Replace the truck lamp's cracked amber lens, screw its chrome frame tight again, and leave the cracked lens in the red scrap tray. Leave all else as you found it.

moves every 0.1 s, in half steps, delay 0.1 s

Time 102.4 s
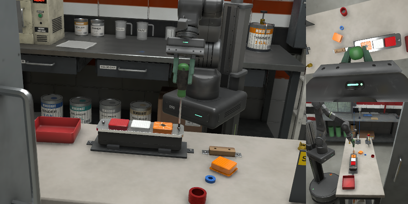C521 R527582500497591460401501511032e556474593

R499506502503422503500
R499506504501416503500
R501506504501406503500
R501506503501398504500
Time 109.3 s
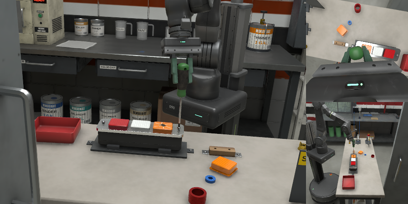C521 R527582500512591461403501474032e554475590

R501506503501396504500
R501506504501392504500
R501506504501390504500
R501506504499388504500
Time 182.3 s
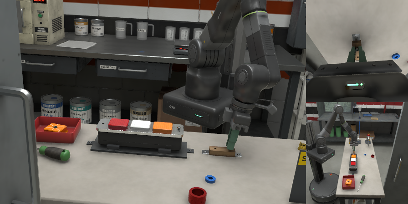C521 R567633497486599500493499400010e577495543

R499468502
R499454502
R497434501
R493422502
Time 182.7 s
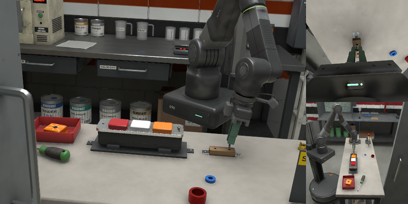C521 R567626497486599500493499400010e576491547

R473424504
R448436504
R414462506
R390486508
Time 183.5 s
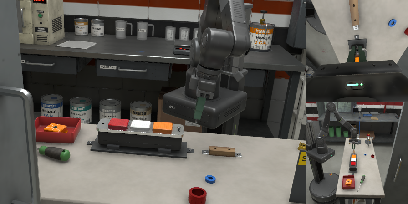C521 R536609500486599501493500400010e559483560

R379500511
R379500511
R379500509
R379500509
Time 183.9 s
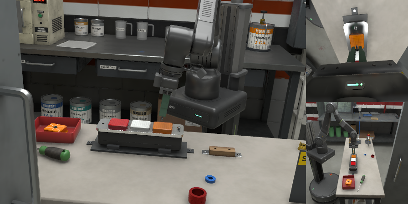C521 R510609502486599501493500400010e547484558

R379500509
R379500511
R383500510
R396502508
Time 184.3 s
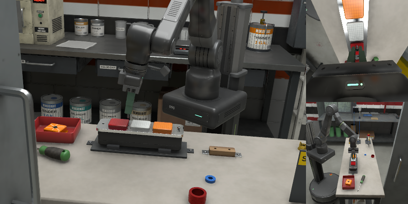C521 R484609504486599501493500400010e535488555

R430512507
R465522503
R489516501
hold
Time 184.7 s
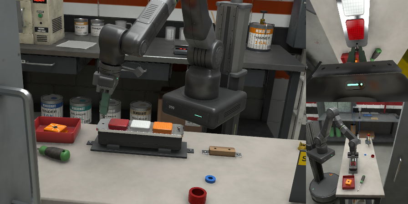C521 R467612505486599501493500400010e525492553

hold
hold
hold
hold
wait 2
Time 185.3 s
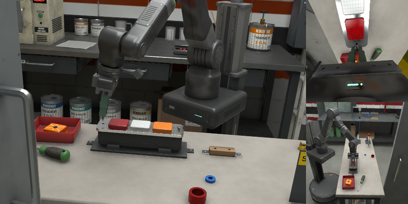C521 R467612505486599501493499400010e525493552

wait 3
R501504503
R501510503
R499510502
R499508502
R501508503
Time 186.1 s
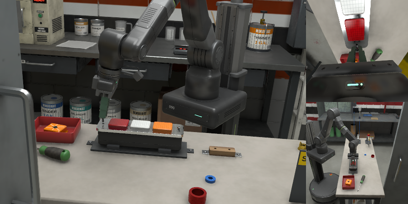C521 R467614505486599501493500400010e524493551

R501506503
R501504503
hold
hold
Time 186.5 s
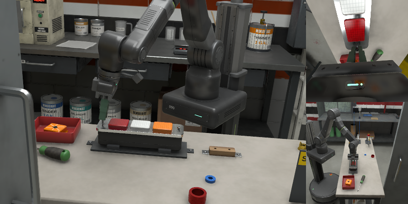C521 R467616505486599501493499400010e524494551

R502498501
hold
hold
hold
R502498501
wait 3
R502504501
R502508501
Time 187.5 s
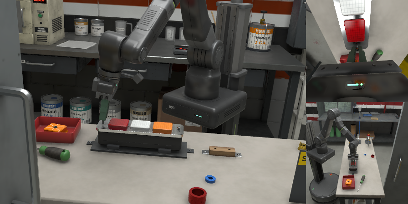C521 R467616505486599500493499400010e524494551

R502510501
R501510503
hold
hold
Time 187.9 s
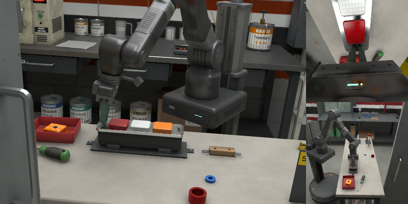C521 R467618505486599501493500400010e523495549

hold
R502502501
R502506501
hold
R500502500500500500513
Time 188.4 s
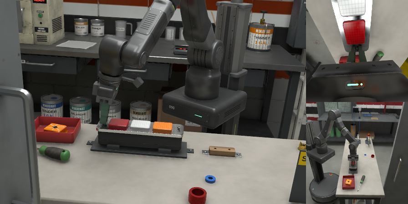C521 R467619505486599501493500400010e523495549

hold
hold
hold
hold
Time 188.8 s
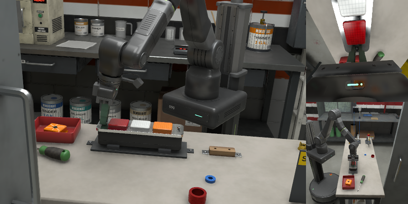C521 R467619505486599501493500400018e523496549

R501498503
hold
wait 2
R501478503
R498456499499502502500
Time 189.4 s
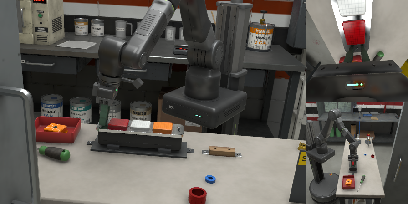C521 R467620505486599501493500400023e523496549

R487436487501506511500
R471434472503512522533
R449454450508520540500
R432480432510526554500
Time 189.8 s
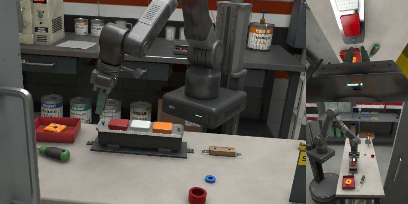C521 R464608502478597503488500401023e527492552

R425492421514528561500
R426494423516528560500
R437508433516524554500
R451526450514520542500
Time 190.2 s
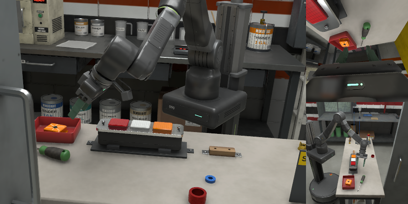C521 R448604486443579521468501405056e525505535

R471538472508512526500
R490538492
R499522504
hold
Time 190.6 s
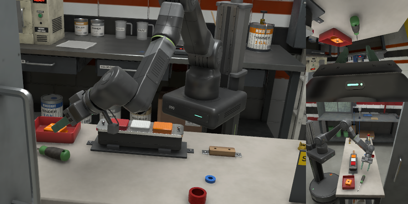C521 R441611478430564532458500409056e521520523

hold
hold
hold
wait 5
R489516507503500505500
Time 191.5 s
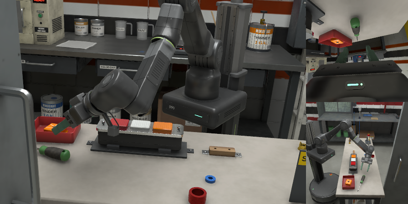C521 R441612479430564532458500409056e521521522

R479534512506500513500
R468552515508500520500
R465560518509500524500
R470560515508500520500
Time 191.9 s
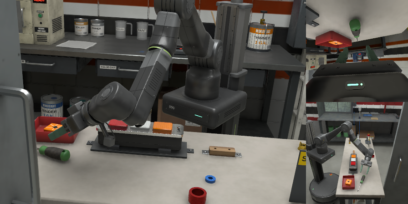C521 R437619480425557534458500409056e518527519

R479550512506500514500
R489538509503500509500
R494530504
R499526502
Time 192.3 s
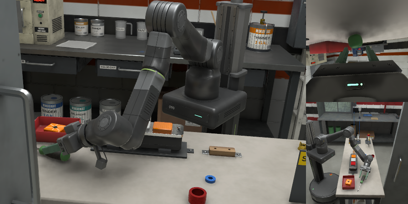C521 R432631483419546537458500409056e513539515

R501524503
R501514503
hold
hold
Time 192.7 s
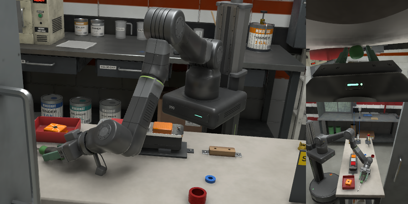C521 R432636483419546537458500409056e512543514

R501498503502500501460
R501498503502500501460
R500498500500500500460
R500498500498500499460
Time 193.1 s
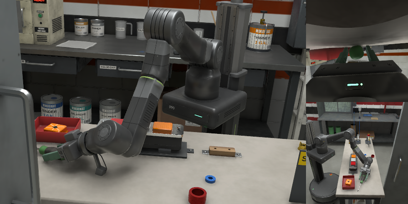C521 R432636483419545538458500409047e512543514

R501498503500500500490
R501500503500500500490
R501498503500500500490
hold
hold
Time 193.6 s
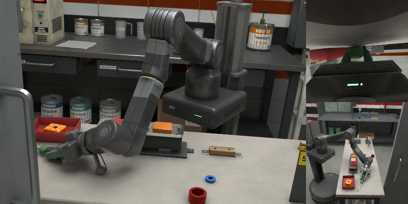C521 R432636483419545537458500409032e512543514

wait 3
R499478502
R501452503
R505428504498498499500
R511412506497496497500
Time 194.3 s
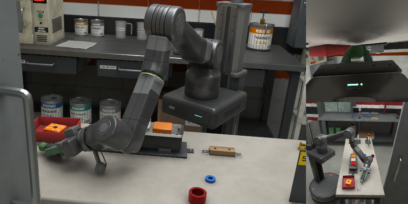C521 R432631483419546537458500409032e512539515

R527400515494492487500
R544392525491486476500
R561390539487478462500
R573396549486472451500
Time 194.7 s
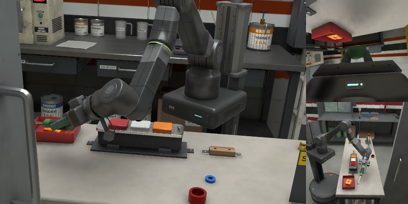C521 R437610486422555529465500406032e519517526

R571408553488470446500
R565420553491470444500
R554428549493470443500
R547432545498468442500
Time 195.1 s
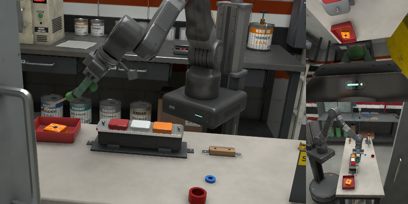C521 R453590496445583508486500401032e531491552

R538438538500468441500
R534442530505468441500
R529450520508466442500
R525458514510466442500
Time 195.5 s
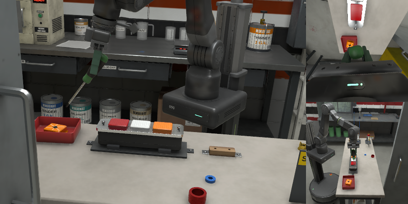C521 R461576505484599499511500401032e532484566

R521468507514468444500
R519480500517468447500
R516510497517468459500
R512536495513472473500
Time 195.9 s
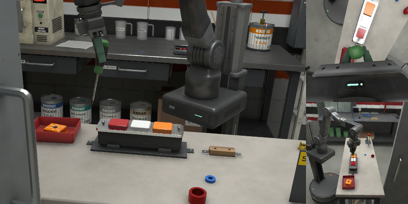C521 R466569506524597509535500406032e521491559

R509544499507478485500
R504538501502486494500
R501522503
hold
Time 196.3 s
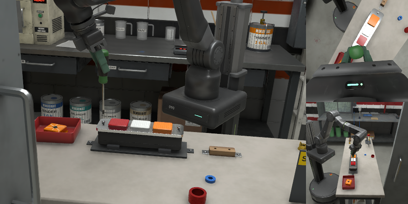C521 R468577505535592520551500414032e516497552

hold
hold
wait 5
R502508501
R502516501
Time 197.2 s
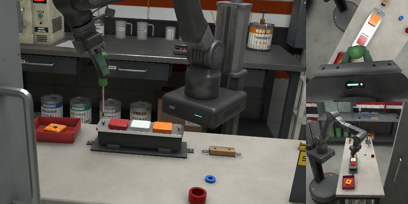C521 R468579505534592520551500414032e515497551

R501516503
R499510502
R501510503
R502512501
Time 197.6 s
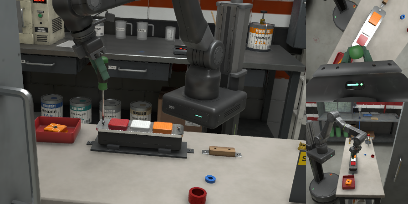C521 R468582505534592520551500414032e515498551

hold
hold
R502506501500520500500
R502506501500546500500
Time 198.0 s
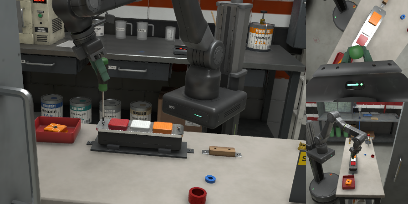C521 R468583505535591520549500413032e514499550

R502508501499568502500
R503508499499584502500
R503508499501598503500
R501506498502606501500
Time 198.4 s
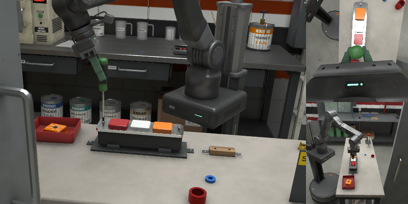C521 R468583505541591498497500400032e514496556

R501506498502610501500
R501506498502610501500
R501508498501610503500
R499508497502610501500
